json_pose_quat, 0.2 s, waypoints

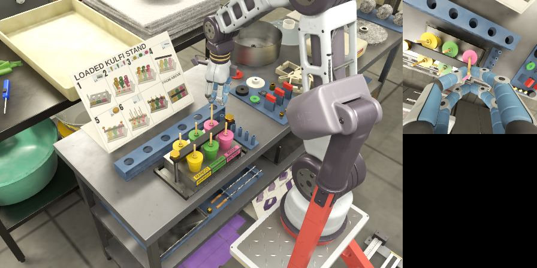R 661 -80 236, 0 0 -100, 40 -92 0, 0, tips 18 -9 146, 18 7 146, -18 5 146, -18 -6 146. Camera 36 609 992, 51 -50 -70, -70 -72 0
{"arm": {"position": [0.661, -0.080, 0.236], "rotation": [0.001, -0.979, -0.203, 0.000], "gripper": 0.000, "thumb": [0.018, -0.009, 0.146], "index": [0.018, 0.007, 0.146], "middle": [-0.018, 0.005, 0.146], "ring": [-0.018, -0.006, 0.146]}}

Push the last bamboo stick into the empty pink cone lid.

{"arm": {"position": [0.661, -0.080, 0.176], "thumb": [0.018, -0.006, 0.145], "index": [0.018, 0.003, 0.145], "middle": [-0.018, 0.001, 0.145], "ring": [-0.018, -0.002, 0.145]}}
